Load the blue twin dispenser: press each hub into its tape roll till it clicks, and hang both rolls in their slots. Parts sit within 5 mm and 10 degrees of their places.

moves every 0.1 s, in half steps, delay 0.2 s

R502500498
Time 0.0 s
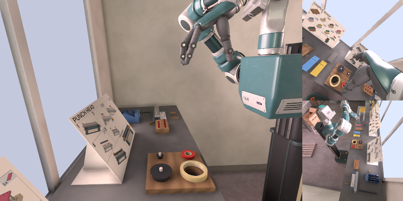C514 R541500354500600499400500497096t515488623i521606624m504606625r487607622l472604602e552455437

hold
Ri501500500r500489501l500498501
Ri502500500m501500500r500458494l502476507
Ri502500500m502500500r502437467l506446496
Rm502500500r503450448l507439468
Rl505462455
Rl501489465
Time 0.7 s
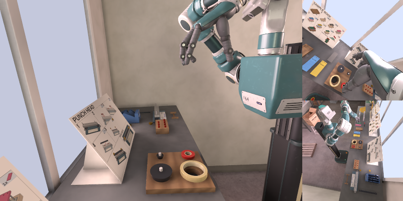C514 R541500354500600499400500497096t515488623i523605624m505606625r488550602l476562605e552455437

Rl500500486
Rr500501495l501500495
Rl501501497 B499498503
Rr500500498l501500498 B496493509
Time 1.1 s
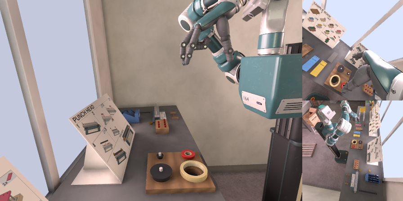C514 R541500354500600499400500497096t515488623i523606624m506606625r490539570l478538563e552455437

Rr500500499l500501499 B491486519
B486477529
B481470539
B477463547
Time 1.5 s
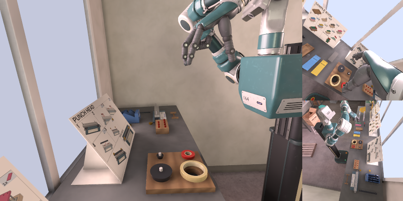C514 R544500354500600500400500494096t515488623i523606624m506606625r490540567l479538560e553455438

B474457555
B472451562
B470446569
B468442574
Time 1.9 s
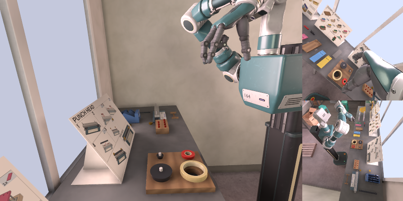C514 R560500360500600500402500480096t515488623i523606624m506606625r490540566l479539560e557455445

B466439578
B465437580
B464435582
B464435583
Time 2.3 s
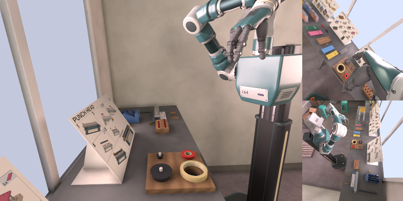C514 R582500372500600499409500460096t515488623i523606624m506606625r490540566l479539560e561455454

B464435583
B465437580
B466439577
B468443572
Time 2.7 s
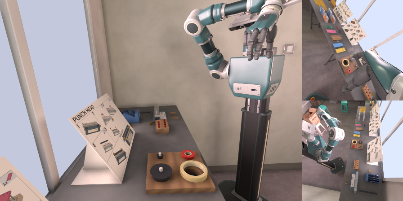C514 R602500390500600499421500439096t515488623i523606624m506606625r490540566l479539560e562455465

B470448567
B473453561
B476459554
B479465546
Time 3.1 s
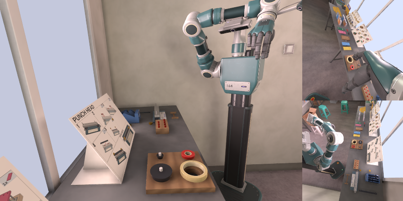C514 R615500409500600499434500424096t515488623i523606624m506606625r490540566l479539560e561455474

B483472537
R504500500 B487479527
B492487517
B496494508
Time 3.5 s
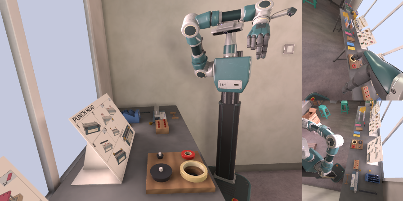C514 R621500422500600499445500417096t515488623i523606624m506606625r490540566l479539560e560455479

hold
hold
hold
hold
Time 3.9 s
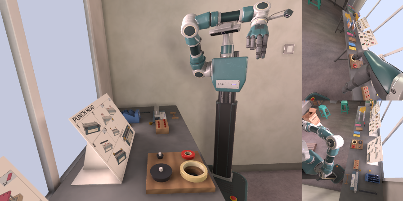C514 R622500424500600499446500416096t515488623i523606624m506606625r490540566l479539560e560455479

hold
R494502490500502498500
R471506460498504494500
R433516419496510488500
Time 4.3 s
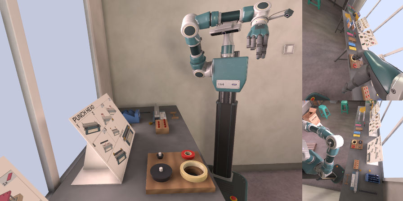C514 R622500424501600499446500416096t515488623i523606624m506606625r490540566l479539560e560456479

R386534382496516484500e434554487
R334562359494522484500e418572487
R287594358494528488500e406590494
R250632376496530496500e404604498
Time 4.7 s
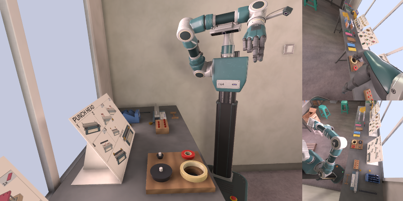C514 R605505405509600497440503420096t515488623i523606624m506606625r490540566l479539560e547466477

R230664411500528504500e408608510
R237678455504524512500
R268670492506520516500
R320642517508514518500
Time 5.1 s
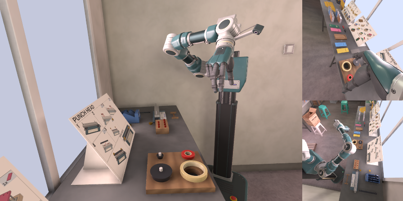C514 R554533383511599495425504434096t515488623i523606624m506606625r490540566l479539560e529487478

R384596522506508514500
R446548515504504508500
R486512504500502504500
hold
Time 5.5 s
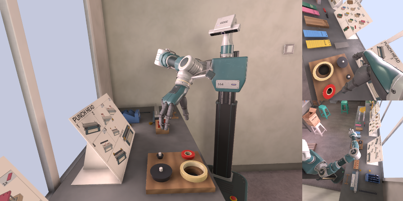C514 R520558385501600500420501440096t515488623i523606624m506606625r490540566l479539560e522498482

R504498500
hold
hold
hold
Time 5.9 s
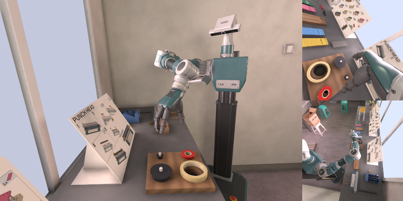C514 R519559385500600500419500441096t515488623i523606624m506606625r490540566l479539560e522498481

R504498502
R506496502
hold
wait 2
R494512492500494500500t500503501i500494501m500497500
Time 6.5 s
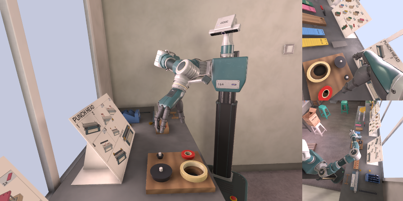C514 R519559386500600500419500441096t515488623i523606624m506606625r490540566l479539560e522498482

R486526482500488500500t500508501i500488501m500491500
R480538472500482500500t500512501i500486501m500488500
R479540470500480500500t500512500i501488500m500488500
R479540470500480500500t500511500i501489500m500488500
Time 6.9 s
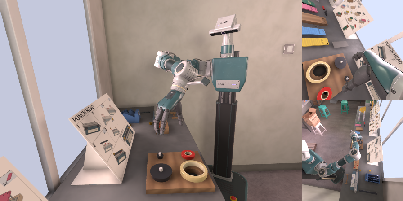C514 R517562383500600500423500437089t515494624i523596626m506600625r490540566l479539560e522502480

R477540470498480500500t500512500i500489500m500488500
R477540470498480502500t500514500i500489500m500488500
R478540472498482502500t500512500i500488500m500488500
R482540474498482500500t500510500i500488500m500488500
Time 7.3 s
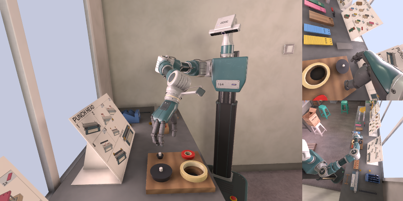C514 R512571377501600500433501426059t515509624i524581626m506584625r490540566l479539560e523509477

R484538478498486500500t500509500i500494500m500489500
R490536482500488500500t500508500i500496500m500495500
R494534488500492500500t500503500m500496500
R498534494t500503500
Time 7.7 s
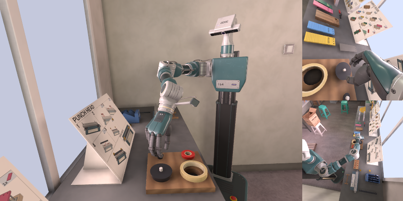C514 R507579371500600500442500419033t515522624i524569626m506570625r490540566l479539560e526516473

R502534498498498502500t500505499i499496499m500496499r500500499l500500499
R502530500t500502500i500499500m500499500r500500499
R502528502r499500500
R502516504r500500501
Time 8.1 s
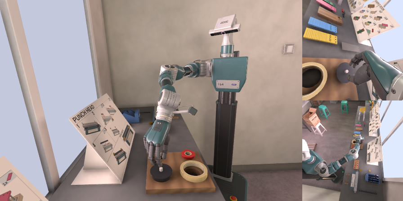C514 R507587370500600500445500417024t515527624i523566625m506566625r490540566l479539559e527520471

Ri500501500l500500501
hold
hold
R504508502t500503500i500496500m500497500
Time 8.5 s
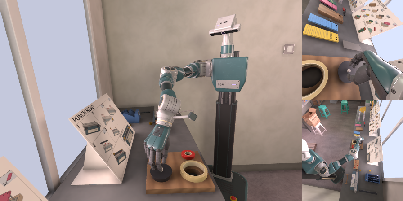C514 R506590370500600500444500417026t515526624i524567626m506567625r490540567l479539560e527521471

R502516502t500505500i500495500m500495500
R502520502t500505500i500494500m500495500
R502514502t500505500i500494500m500495500
R504508502500500500500t500504500i500494500m500495500
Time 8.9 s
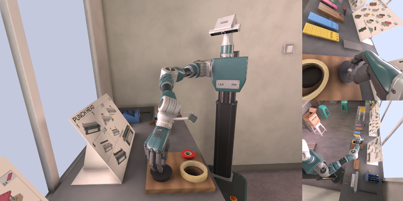C514 R506593370500600500444500417017t515530624i524563626m506562625r490540567l479539560e528523471

Rt500504500i500494500m500495500
Rt500505500i500494500m500495500
Rt499500500i500493500m500495500
Rt500500499m500495499
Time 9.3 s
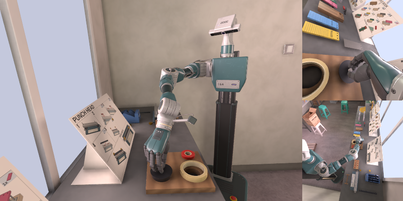C514 R506593370500600500444500417007t515534625i524556626m506556626r490540567l479539560e528523471

R506500502t500505498i499496498m500499499r500500499l500500499
R506484502t501511498i499497498m500499499r500500498l500500498
R504466502t501512497i498496498m500498499r500500497l501500497
R506446502t502510497i499498498r500500497
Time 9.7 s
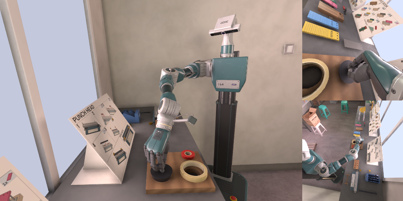C514 R506593370500600500444500417004t514534624i524553626m506554625r490540566l478539559e528523471

R516444504t502508498i499499499r500500497l501501497
R544458503t503507498i500499498r500500497
R572480503t503508498r500500497l500500498
R588494502i499497498l500501498
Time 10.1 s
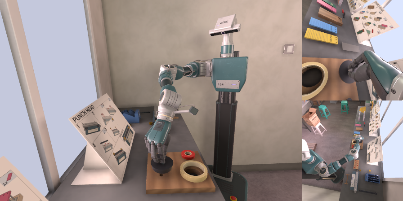C514 R510583370500600500444500417004t514535625i524553627m506554625r490540562l479540556e526517473

R592498504
R590498504i498495498r500501498
R584502505i499494498m500497498l500500499
R562512503e516498484
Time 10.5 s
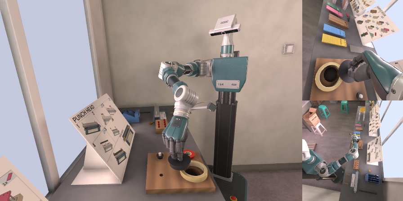C514 R528582371500600500444500417004t516536624i524555626m506554625r490540560l479541554e527514471

R540520503r499501499l500500499e514504484
R518514502t500508498r499501499l500501499
R508506502
Rr500501499
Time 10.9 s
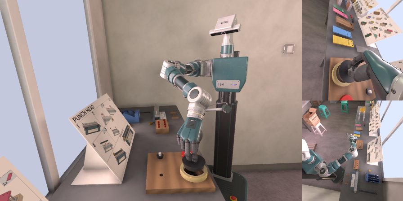C514 R537586371500600500444500417003t516536624i525554626m506554625r490542558l478541552e530513469

hold
Rt501508497i498494498r500501499
R502508502l500500499
R500516502m500496498
R500522502r500500499
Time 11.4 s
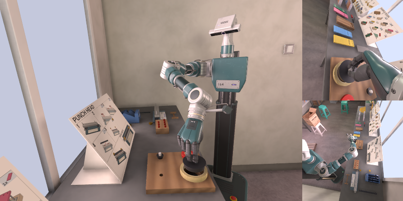C514 R537586371500600500444500417003t515536624i525555626m506554625r490543557l478542552e530514469

R502518502
R504518502
R504514500
R502508500
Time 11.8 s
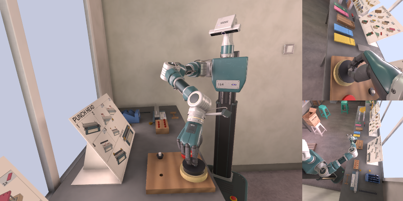C514 R536590371500600500444500417003t516536624i524554626m507554625r490543556l478542551e530516469

R502502502t500504499
hold
hold
R502510502
R502516502
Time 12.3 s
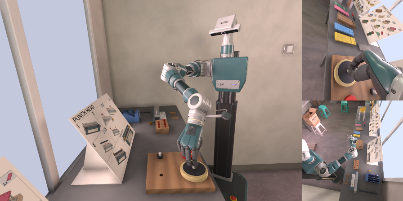C514 R536591371500600500444500417000t515542623i523551625m506551623r490543556l478542551e530517468

R504524502
R502530500
R502538502
R502542502m500499500
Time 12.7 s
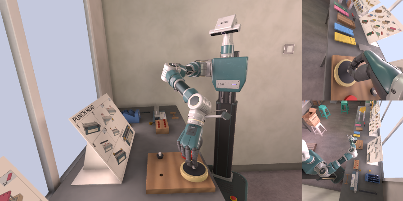C514 R536592371500600499444499417000t515542622i523551625m506552624r490543556l478542551e530517468

R502542502
R502540502
R502532502
R502522502
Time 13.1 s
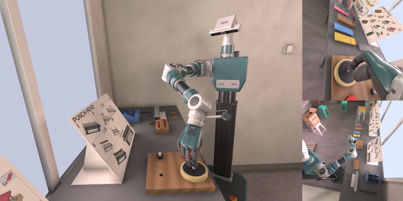C514 R536592371500600499444499417000t514543622i523551625m506552624r490543556l478542551e531518468

R502512502
R502504502
hold
R504504502
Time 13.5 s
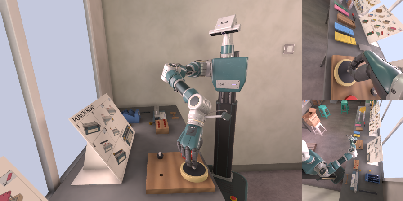C514 R536592371500600500445500417000t514542622i523551625m506552624r490543556l478542551e530517468

hold
hold
R504508502t502501500i500500499m500501500
R504512502t501494501i501506500m500507500r500500503l501498502
Rt501487502i502514501m500513501r500498508l500499504
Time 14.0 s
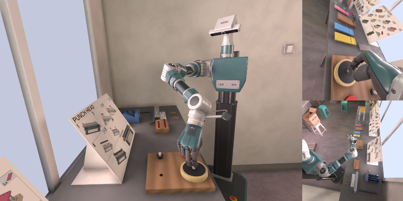C514 R536592371500600500444500417000t514542622i523551625m507552624r490543556l478542551e530517468

R504508502t501484502i500515501m500514501r500499506l500498505
R504494504t501482503l500499504
R500478508t501482503r500500502l501500502
R476466524t501493501r500500502l501500502
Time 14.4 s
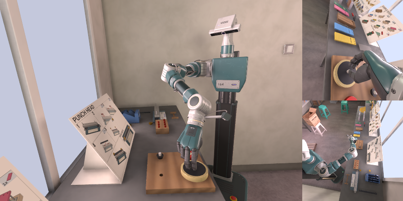C514 R536592371500600500444500417021t515530624i524566625m507567625r490541563l478539556e530517468

R453468543t500501500
R433484559r500499501l500500502
R425494565r500499501l500500502
R423500569
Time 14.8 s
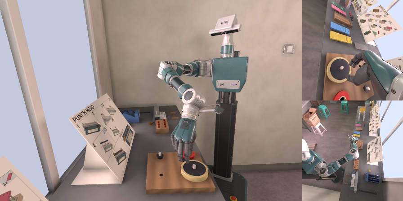C514 R528586378500600500444500417028t515525625i524567625m507568625r490541565l479539558e523513477

R425500567t500501500r500500501
R431504561
R443508553
R467518533
